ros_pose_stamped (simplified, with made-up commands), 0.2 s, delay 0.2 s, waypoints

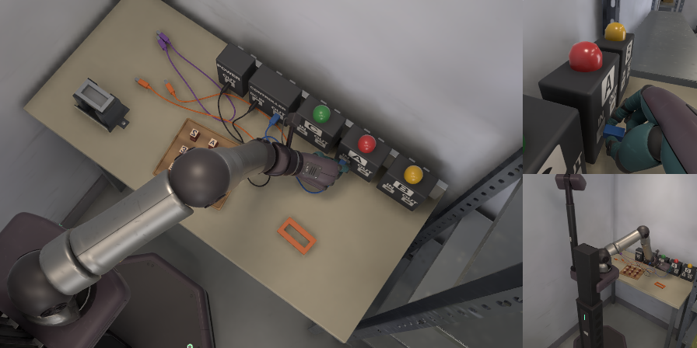R 665 -276 52, 60 -13 -79, 1 -98 18, 0, tips 8 46 119, 14 73 126, 7 45 63, -10 43 56, -22 42 51. Camera 182 -387 1461, 24 16 -96, 58 -82 0
pose: {position: {x: 0.6647, y: -0.2765, z: 0.0517}, orientation: {x: 0.945, y: 0.034, z: 0.316, w: 0.082}}
gripper: {position: 0.0000}
thumb: {thumb_x: 0.0085, thumb_y: 0.0460, thumb_z: 0.1194}
index: {index_x: 0.0139, index_y: 0.0727, index_z: 0.1261}
middle: {middle_x: 0.0067, middle_y: 0.0451, middle_z: 0.0629}
ring: {ring_x: -0.0104, ring_y: 0.0429, ring_z: 0.0560}
little: {little_x: -0.0218, little_y: 0.0421, little_z: 0.0508}

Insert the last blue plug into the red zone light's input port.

pose: {position: {x: 0.6651, y: -0.2768, z: 0.0518}, orientation: {x: 0.945, y: 0.041, z: 0.314, w: 0.082}}
gripper: {position: 0.0002}
thumb: {thumb_x: 0.0088, thumb_y: 0.0486, thumb_z: 0.1175}
index: {index_x: 0.0142, index_y: 0.0737, index_z: 0.1256}
middle: {middle_x: 0.0067, middle_y: 0.0452, middle_z: 0.0628}
ring: {ring_x: -0.0106, ring_y: 0.0430, ring_z: 0.0567}
little: {little_x: -0.0213, little_y: 0.0421, little_z: 0.0506}
